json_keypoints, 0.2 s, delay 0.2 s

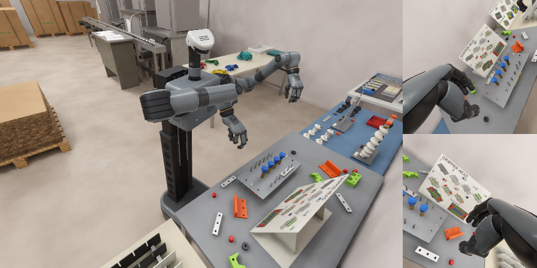R 378 -87 338, 1 1 -100, 97 -25 1, 44, tips 17 16 124, 26 77 125, 6 77 125, -13 40 66. L 451 379 409, 1 0 -100, -77 64 0, 32, tips 17 -22 123, 26 -71 124, 6 -71 125, -13 -40 66. Base. Camera 662 -725 898, -48 63 -61, 78 62 2
{"right": {"points": [376.7, -89.1, 457.9, 347.1, -79.4, 337.7, 409.2, -95.5, 338.2], "thumb": [16.8, 16.4, 123.6], "index": [26.3, 76.8, 124.6], "middle": [5.6, 77.3, 124.5], "ring": [-13.1, 40.5, 66.4]}, "left": {"points": [450.6, 379.1, 528.6, 431.1, 396.2, 408.6, 471.3, 362.5, 408.7], "thumb": [16.6, -22.2, 123.2], "index": [25.7, -71.3, 124.4], "middle": [5.6, -71.1, 124.5], "ring": [-13.1, -40.5, 66.4]}, "base": [0.0, 0.0, 0.000]}

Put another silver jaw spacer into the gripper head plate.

{"right": {"points": [364.2, -80.2, 452.1, 333.4, -73.7, 332.0, 395.8, -86.3, 332.2], "thumb": [16.9, 16.4, 123.6], "index": [26.5, 76.8, 124.6], "middle": [5.6, 76.5, 124.4], "ring": [-13.3, 40.2, 66.2]}, "left": {"points": [450.4, 378.2, 528.9, 430.9, 395.2, 408.8, 471.1, 361.6, 409.0], "thumb": [16.5, -22.3, 123.2], "index": [25.6, -72.2, 124.1], "middle": [5.6, -71.6, 124.8], "ring": [-13.2, -40.6, 66.4]}}
